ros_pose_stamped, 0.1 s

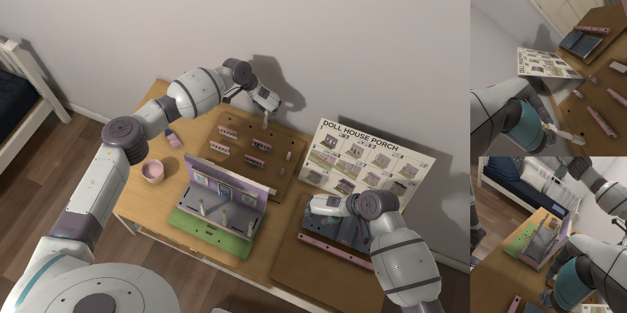R 514 -342 263, 0 0 -100, 11 99 0, 11, tips 22 36 153, 23 80 155, 9 55 93. L 894 -60 212, 27 -3 -96, 11 99 0, 0, tips 21 -43 153, 24 -71 155, 9 -56 79. Base. Camera 79 -208 1441, 42 15 -89, 32 -95 0
right_pose: {position: {x: 0.5138, y: -0.3425, z: 0.2633}, orientation: {x: -0.057, y: -0.998, z: -0.002, w: 0.000}}
right_gripper: {position: 0.0114}
right_thumb: {thumb_x: 0.0218, thumb_y: 0.0357, thumb_z: 0.1533}
right_index: {index_x: 0.0233, index_y: 0.0803, index_z: 0.1550}
right_middle: {middle_x: 0.0087, middle_y: 0.0547, middle_z: 0.0930}
left_pose: {position: {x: 0.8941, y: -0.0601, z: 0.2120}, orientation: {x: 0.057, y: 0.989, z: -0.008, w: 0.135}}
left_gripper: {position: 0.0002}
left_thumb: {thumb_x: 0.0211, thumb_y: -0.0427, thumb_z: 0.1526}
left_index: {index_x: 0.0245, index_y: -0.0709, index_z: 0.1546}
left_middle: {middle_x: 0.0087, middle_y: -0.0556, middle_z: 0.0793}
base: {forward: 0.0000, left: 0.0000, turn_left: 0.000}

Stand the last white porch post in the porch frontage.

right_pose: {position: {x: 0.5134, y: -0.3411, z: 0.2638}, orientation: {x: -0.057, y: -0.998, z: -0.001, w: 0.000}}
right_gripper: {position: 0.0111}
right_thumb: {thumb_x: 0.0220, thumb_y: 0.0353, thumb_z: 0.1533}
right_index: {index_x: 0.0233, index_y: 0.0802, index_z: 0.1550}
right_middle: {middle_x: 0.0087, middle_y: 0.0548, middle_z: 0.0926}
left_pose: {position: {x: 0.8718, y: -0.0151, z: 0.2282}, orientation: {x: 0.121, y: 0.980, z: -0.010, w: 0.159}}
left_gripper: {position: 0.0000}
left_thumb: {thumb_x: 0.0234, thumb_y: -0.0602, thumb_z: 0.1468}
left_index: {index_x: 0.0275, index_y: -0.0529, index_z: 0.1476}
left_middle: {middle_x: 0.0087, middle_y: -0.0551, middle_z: 0.0794}
base: {forward: -0.0001, left: 0.0002, turn_left: 0.000}
